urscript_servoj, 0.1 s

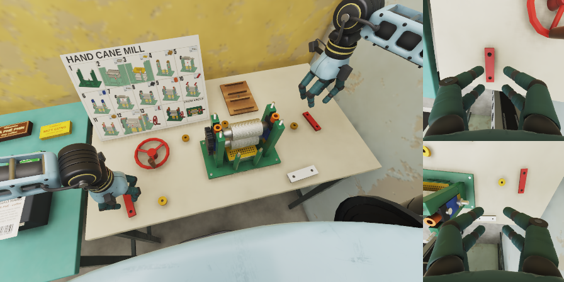R joints 84 75 -87 97 -89 94 -73, 434 -401 212, -13 0 -99, 10 -100 -2, 31, tips 19 -24 132, 19 24 131, -19 24 131, -19 -23 131. L joints 88 58 -123 129 -114 65 -1, 319 197 70, -2 0 -100, 21 -98 0, 31, tips 18 24 131, 19 -23 131, -19 -23 131, -19 23 131. Torso joints 766. Base. Camera 117 -15 649, 48 -12 -87, -23 -97 0
servoj([1.4708, 1.3034, -1.5221, 1.6993, -1.5512, 1.6433, -1.2704]) # right
rq_move(184) # right
set_thumb([0.019, -0.024, 0.132]) # right
set_index([0.019, 0.024, 0.131]) # right
set_middle([-0.019, 0.024, 0.131]) # right
set_ring([-0.019, -0.023, 0.131]) # right
servoj([1.5293, 1.0060, -2.1407, 2.2511, -1.9826, 1.1275, -0.0163]) # left
rq_move(185) # left
set_thumb([0.018, 0.024, 0.131]) # left
set_index([0.019, -0.023, 0.131]) # left
set_middle([-0.019, -0.023, 0.131]) # left
set_ring([-0.019, 0.023, 0.131]) # left
set_torso([0.766])
set_base([0.000, 0.000, 0.0000])

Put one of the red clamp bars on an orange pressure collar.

servoj([1.3828, 1.3151, -1.5478, 1.5023, -1.6003, 1.4560, -1.5134]) # right
set_ring([-0.019, -0.024, 0.131]) # right
servoj([1.4861, 0.9989, -2.1716, 2.2197, -2.0580, 1.0817, 0.0029]) # left
rq_move(186) # left
set_middle([-0.019, -0.024, 0.131]) # left
set_base([0.000, 0.000, 0.0002])
